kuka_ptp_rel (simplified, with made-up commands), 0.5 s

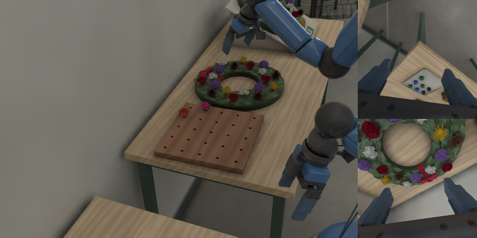R joints 41 19 109 -7 -105 14, 445 -573 932, 21 -35 -91, 85 52 0, 94. L joints -14 1 126 -5 -110 12, 454 137 887, 30 0 -95, 0 100 0, 94. Torso joints 636. Base. Camera 716 799 1618, -2 -81 -58, -99 8 -7

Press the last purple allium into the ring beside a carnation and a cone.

R: PTP_REL {A1 -7.61, A2 -14.69, A3 21.45, A4 -2.15, A5 -5.22, A6 1.83}
